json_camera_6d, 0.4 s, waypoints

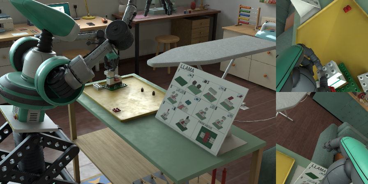R 87 -369 1592, -1 92 39, 89 -17 43, 96, tips 15 -12 123, 21 106 124, 4 106 125, -13 107 122, -28 104 102. L -164 -124 2023, 0 92 39, -69 -29 67, 8, tips 18 -31 107, 18 -62 108, 6 -45 63, -10 -43 56, -22 -42 51. Base. Camera 1536, 0 -92 -38
{"right": {"position": [0.087, -0.369, 1.592], "rotation": [-0.465, -0.345, 0.815, 0.885, -0.173, 0.432], "gripper": 0.096, "thumb": [0.015, -0.012, 0.123], "index": [0.021, 0.106, 0.124], "middle": [0.004, 0.106, 0.125], "ring": [-0.013, 0.107, 0.122], "little": [-0.028, 0.104, 0.102]}, "left": {"position": [-0.164, -0.124, 2.023], "rotation": [-0.728, 0.264, -0.632, -0.685, -0.286, 0.670], "gripper": 0.008, "thumb": [0.018, -0.031, 0.107], "index": [0.018, -0.062, 0.108], "middle": [0.006, -0.045, 0.063], "ring": [-0.010, -0.043, 0.056], "little": [-0.022, -0.042, 0.051]}, "base": [0.000, 0.000, 0.000]}

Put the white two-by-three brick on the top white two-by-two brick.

{"right": {"position": [0.087, -0.369, 1.592], "rotation": [-0.465, -0.345, 0.815, 0.885, -0.173, 0.432], "gripper": 0.096, "thumb": [0.015, -0.012, 0.123], "index": [0.021, 0.106, 0.124], "middle": [0.004, 0.106, 0.125], "ring": [-0.013, 0.107, 0.122], "little": [-0.028, 0.104, 0.102]}, "left": {"position": [-0.161, -0.129, 2.020], "rotation": [-0.728, 0.265, -0.632, -0.685, -0.285, 0.670], "gripper": 0.011, "thumb": [0.018, -0.028, 0.107], "index": [0.018, -0.063, 0.108], "middle": [0.006, -0.044, 0.063], "ring": [-0.010, -0.042, 0.056], "little": [-0.021, -0.041, 0.051]}, "base": [0.000, 0.000, 0.000]}
